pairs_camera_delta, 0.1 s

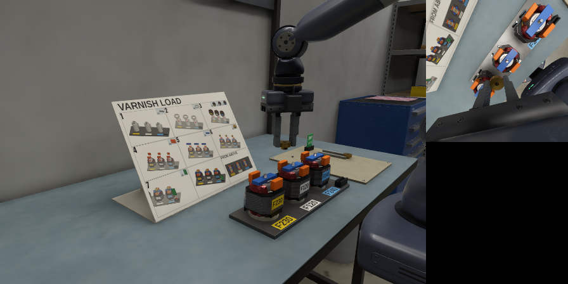R 172 -2 687, 1 97 25, 99 -5 15, 29. Base. Camera 331, 0 -97 -25

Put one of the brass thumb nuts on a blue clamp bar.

position x=-29 y=+8 z=-31 rotation rx=-0.6 ry=-9.3 rz=-2.0 grip=-9 | base forward=+0 left=+0 turn_left=+0.0
